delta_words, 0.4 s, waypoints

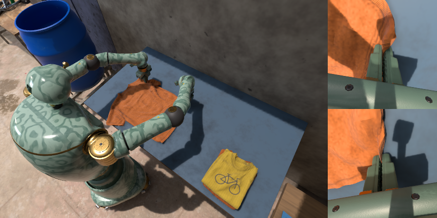R 64 1000 650, -1 100 -1, 60 1 80, 3. L -206 997 857, 0 100 0, 60 0 80, 4. Base. Camera 1020, -7 85 52, 100 8 0

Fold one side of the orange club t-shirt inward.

R left 7 up 33 near 10 tipaway 0 close 3 L left 8 up 36 near 11 tipaway 0 close 4 B500500500
